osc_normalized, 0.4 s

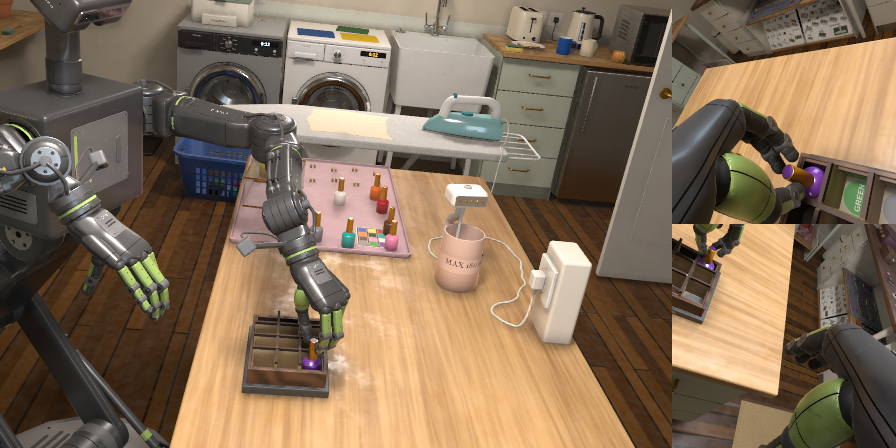R 387 -313 1057, 0 0 -100, 99 15 0, 96, tips 15 -12 123, 21 106 124, 4 106 125, -13 107 122, -28 104 102. L 609 -95 932, 5 -1 -100, -92 38 -5, 16, tips 15 -31 124, 24 -65 125, 6 -61 125, -10 -43 56, -22 -41 51. Base. Camera 969 -1081 1626, -30 86 -41, 92 38 11

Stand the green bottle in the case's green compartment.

[0.000, 0.000, 0.000, 0.000, 0.000, 0.000, -1.00, 0.000, 0.000, 0.000, 0.000, 0.000, 0.000, 0.000, 0.000, 0.000, 0.000, 0.000, 0.000, 0.000, 0.000, 0.000, 0.000, 0.000, 0.022, 0.000, 0.000, 0.000, 0.60, -0.001, 0.011, 0.000, 0.000, -0.001, 0.006, 0.000, -0.017, 0.000, 0.001, 0.016, 0.052, 0.003, 0.012, 0.038, 0.000, 0.000, 0.000]
